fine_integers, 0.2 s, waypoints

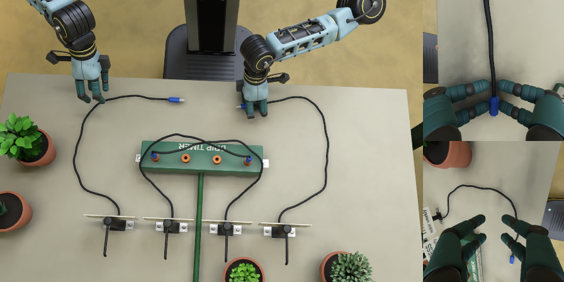R 470 -275 116, 34 0 -94, -94 0 -34, 26, tips 19 -21 131, 19 21 131, -19 21 131, -19 -21 131. L 445 136 -5, 25 4 -97, 95 19 25, 10, tips 18 13 109, 19 -13 109, -19 -13 109, -19 15 109. Camera 862 32 1058, -28 -1 -96, -4 100 0
46964,-27461,11551,-20329,20320,-3565,2554,1883,-2063,13087,1857,2111,13071,-1857,2087,13109,-1857,-2084,13129,44548,13583,-504,18828,22867,2905,987,1849,1306,10880,1857,-1301,10855,-1857,-1336,10862,-1857,1459,10930

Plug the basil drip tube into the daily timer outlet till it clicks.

47038,-27411,11592,-20339,20315,-3561,2557,1883,-2021,13110,1857,2117,13065,-1857,2017,13087,-1857,-2032,13141,44457,13677,-1104,18824,22885,2910,165,1849,814,10930,1857,-855,10906,-1857,-1493,10872,-1857,1579,10913
